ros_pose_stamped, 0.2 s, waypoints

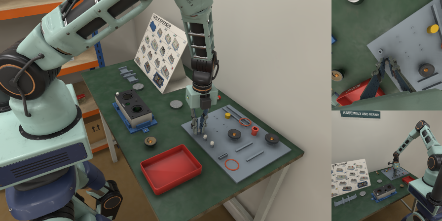R 487 10 35, -1 0 -100, 98 -19 -1, 14. Base. Camera 119 -537 635, 31 72 -62, 91 -42 -3
pose: {position: {x: 0.4870, y: 0.0101, z: 0.0347}, orientation: {x: -0.773, y: -0.635, z: 0.002, w: 0.003}}
gripper: {position: 0.0138}
base: {forward: 0.0000, left: 0.0000, turn_left: 0.000}

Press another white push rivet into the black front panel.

pose: {position: {x: 0.4869, y: 0.0099, z: 0.0546}, orientation: {x: -0.772, y: -0.635, z: 0.001, w: 0.001}}
gripper: {position: 0.0001}
base: {forward: -0.0003, left: 0.0003, turn_left: 0.000}
